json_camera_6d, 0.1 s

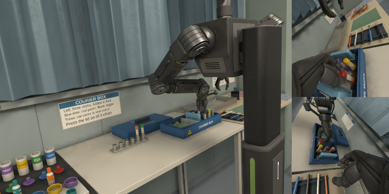R 522 -56 1457, 10 98 18, -99 9 7, 32, tips 13 17 105, 18 62 105, 4 62 105, -11 62 102, -23 63 92. L 370 89 1350, 11 98 18, -19 20 -96, 12, tips 12 -26 105, 17 -51 105, 3 -49 106, -11 -45 102, -23 -46 92. Base. Camera 473, -10 -98 -19
{"right": {"position": [0.522, -0.056, 1.457], "rotation": [-0.055, 0.186, -0.981, -0.994, 0.087, 0.072], "gripper": 0.032, "thumb": [0.013, 0.017, 0.105], "index": [0.018, 0.062, 0.105], "middle": [0.004, 0.062, 0.105], "ring": [-0.011, 0.062, 0.102], "little": [-0.023, 0.063, 0.092]}, "left": {"position": [0.370, 0.089, 1.350], "rotation": [0.976, -0.073, -0.204, -0.186, 0.201, -0.962], "gripper": 0.012, "thumb": [0.012, -0.026, 0.105], "index": [0.017, -0.051, 0.105], "middle": [0.003, -0.049, 0.106], "ring": [-0.011, -0.045, 0.102], "little": [-0.023, -0.046, 0.092]}, "base": [0.000, 0.000, 0.000]}

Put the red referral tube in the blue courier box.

{"right": {"position": [0.522, -0.056, 1.457], "rotation": [-0.055, 0.186, -0.981, -0.994, 0.087, 0.072], "gripper": 0.032, "thumb": [0.013, 0.017, 0.104], "index": [0.018, 0.062, 0.105], "middle": [0.004, 0.062, 0.105], "ring": [-0.011, 0.062, 0.102], "little": [-0.023, 0.063, 0.092]}, "left": {"position": [0.370, 0.094, 1.350], "rotation": [0.976, -0.073, -0.203, -0.185, 0.201, -0.962], "gripper": 0.000, "thumb": [0.012, -0.036, 0.102], "index": [0.017, -0.046, 0.104], "middle": [0.004, -0.045, 0.103], "ring": [-0.011, -0.045, 0.102], "little": [-0.023, -0.046, 0.092]}, "base": [0.000, 0.000, 0.000]}
